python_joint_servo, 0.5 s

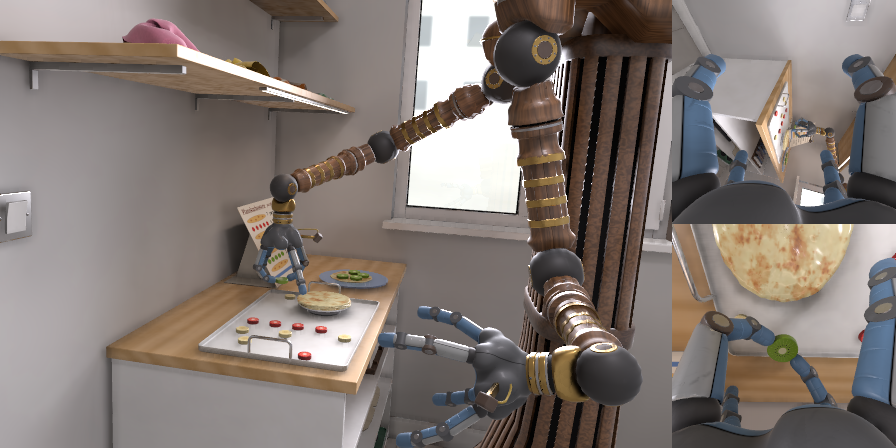R joints 33 64 -104 83 65 -75 12, 683 -111 78, 0 0 -100, 71 71 0, 38, tips 0 -31 163, 135 0 167, 0 27 162, -134 0 167. L joints 25 -14 64 96 88 -107 131, 239 561 142, 92 -31 -25, 39 62 67, 195, tips 0 110 179, 110 0 179, 0 -110 179, -110 0 179. Torso joints 518. Base. Camera 213 1417 512, 20 -97 -16, -98 -21 5
right.servo_j([0.570, 1.115, -1.815, 1.451, 1.127, -1.301, 0.212])
right.gripper.move(0.038)
right.move_thumb(0.000, -0.031, 0.163)
right.move_index(0.135, 0.000, 0.167)
right.move_middle(0.000, 0.027, 0.162)
right.move_ring(-0.134, 0.000, 0.167)
left.servo_j([0.444, -0.252, 1.119, 1.674, 1.530, -1.861, 2.282])
left.gripper.move(0.195)
left.move_thumb(0.000, 0.110, 0.179)
left.move_index(0.110, 0.000, 0.179)
left.move_middle(0.000, -0.110, 0.179)
left.move_ring(-0.110, 0.000, 0.179)
torso.move(0.518)
base.move(0.000, 0.000, 0.000)

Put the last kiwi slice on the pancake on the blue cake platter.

right.servo_j([0.820, 1.111, -1.860, 1.595, 1.090, -1.319, 0.422])
right.gripper.move(0.034)
right.move_thumb(0.000, -0.029, 0.163)
right.move_middle(0.000, 0.025, 0.162)
